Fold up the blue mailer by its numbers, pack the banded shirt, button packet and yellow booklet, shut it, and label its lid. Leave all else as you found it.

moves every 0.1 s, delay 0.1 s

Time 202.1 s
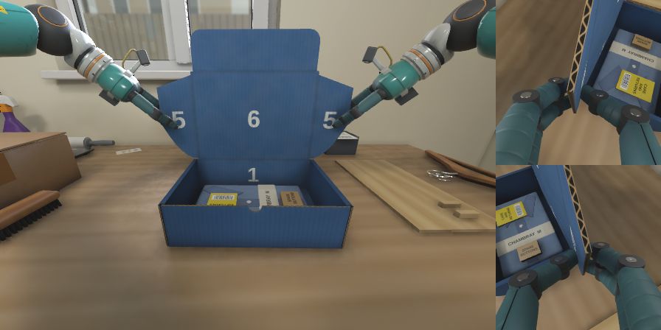C522 R551520359439570537551500586000t500493644i512505646m488509646e610500270 L454521361562570535549500413000t500509644i512496645m488494646e386486274 E500522

R486501486499527502500e504522482 L513501485499473498500
R484501487499527502500e491529489 L516501486499473498500e492500491
R479501489494530508500e482530496 L521501487493471492500e505521498
R473502490487533517500e476527502 L527501488486467483500e514530504
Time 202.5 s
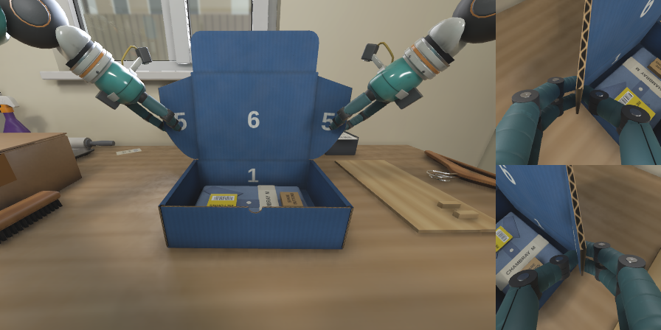C522 R546519353456569557582506556000t500493644i512506646m488508646e609510264 L459521355546570554580494440000t500509644i512495645m488495645e381488270 E500522

R471505489486530522500e475527500 L527503488486469478500e514530503
R475509488490525523500 L524508488490475478500
R482518484499515519500 L517516484499485481500
R489529479510503512500t500528482i500481491m500479489 L510526478510496487500
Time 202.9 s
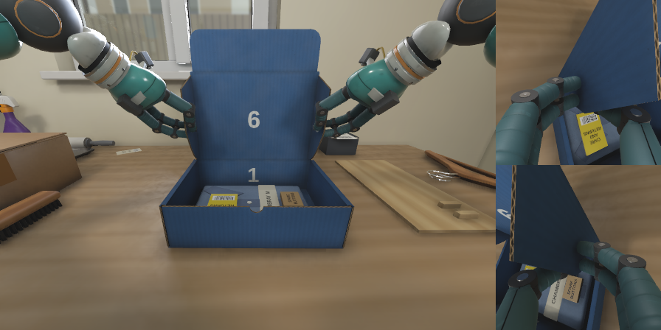C522 R538521348458563566590537522000t500490646i512506645m488508646e602522260 L467523350544563564590463475000t500511645i512495644m488494645e384500267 E500522

R494537477517495506500 L506534477517504492500
R497542481519491502500i500479489 L503538481519509497500
R498539487517490499500 L502536487518510500500
R499530494514491497500 L501528493514509502500e502525471
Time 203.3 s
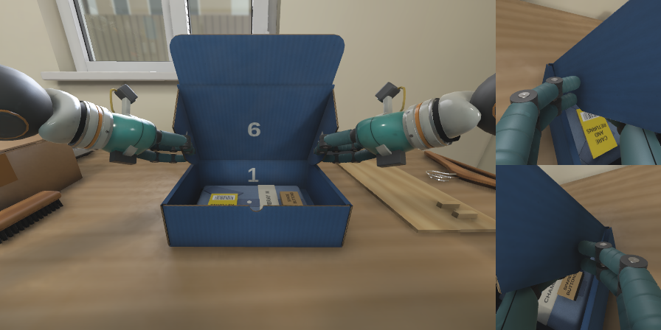C522 R538532339453541578588529538001t500491645i512508645m488509646e605534236 L466534342550541577587472459001t500511645i512494645m488492646e381516249 E500522

R499522497508493498500 L502520497508507501500e503515483
R498515500 Le500503496
hold
hold
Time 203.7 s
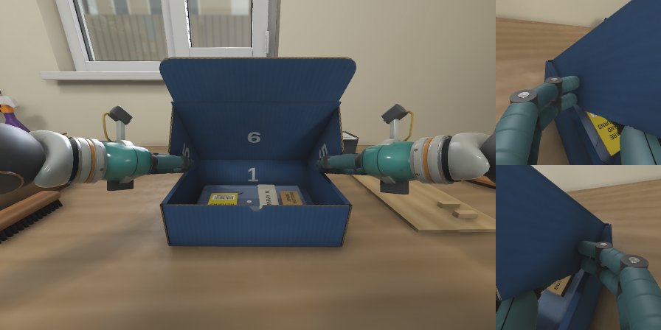C522 R538536338452534580587522543000t500491645i512508645m488509646e606535231 L466537341551534579586478453001t500511645i512493645m488492646e383522243 E500522

L503507501496504499500
hold
hold
L503503501t500478488i500517492m500518491
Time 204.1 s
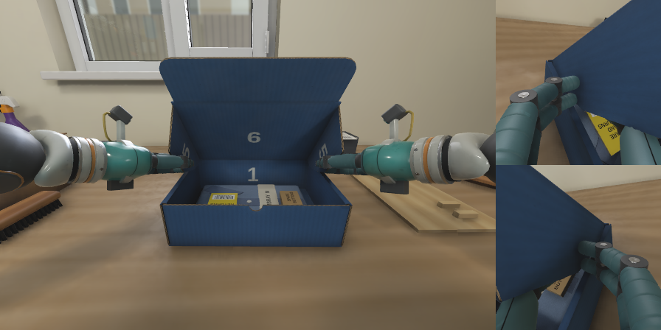C522 R538536338451534580587522543000t500491645i512508645m488509646e606535231 L466537341551534579586479453001t500511645i512493645m488492646e383521243 E500522

L503501501t500492497i500506498m500506498e497494505
L503501501t500501500i500499500m500499500e498495504
Lt500502500i500498500m500498500e496493505
Lt500503500i500497500m500497500
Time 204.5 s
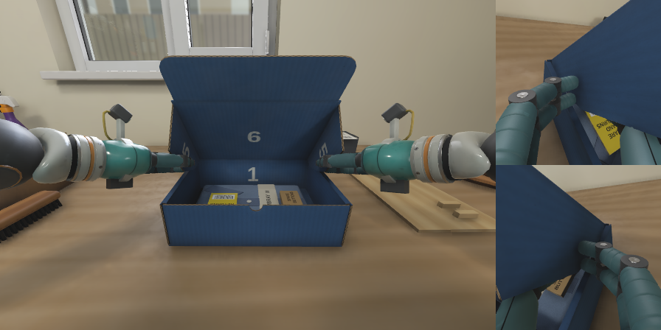C522 R538535338451534580587522543000t500491645i512508645m488509646e606535231 L466537340553535577585477452005t500513646i512491645m488489647e383522243 E500522

L502501502t500504500i500496500m500497500
Lt500513500i500486501m500487500
Lt500516499i500482501m500484499
Lt500514499i500485501m500484499
